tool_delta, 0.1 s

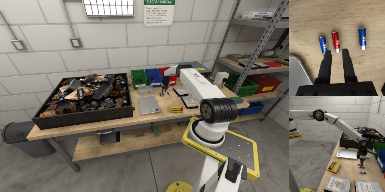R 193 647 941, -2 100 8, 98 0 17, 19. Camera 1461, 0 60 80, 100 0 0

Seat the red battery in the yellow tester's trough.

R500499520500500500499
